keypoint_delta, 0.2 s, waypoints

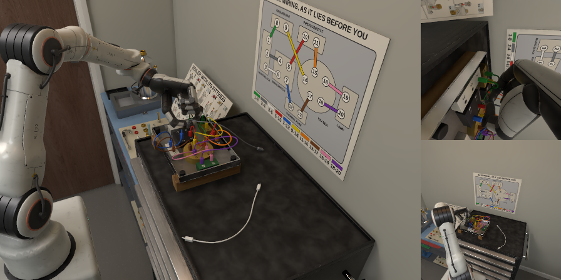R -69 642 927, 33 60 -73, 91 0 41, 0, tips 25 53 154, 26 80 157, 9 62 96, -14 59 85, -30 57 77. Base. Camera 740, 0 60 80, 100 0 0

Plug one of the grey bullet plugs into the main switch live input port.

R499513501500499500500499500t501505498i501495497m500502495r499501495l500501496 B501500500
